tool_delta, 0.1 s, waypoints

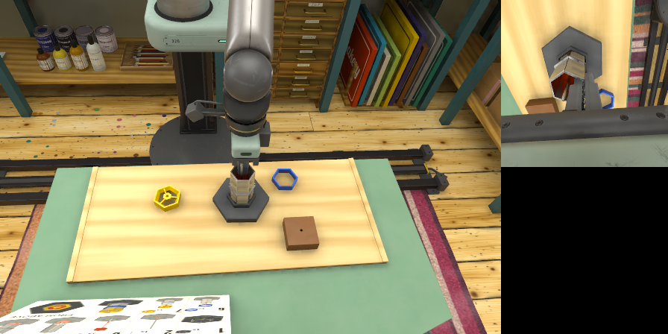R 14 560 441, 0 100 0, -5 0 100, 2. Camera 1401, 4 78 62, 100 -5 0

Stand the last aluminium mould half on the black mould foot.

R499501504500500500499
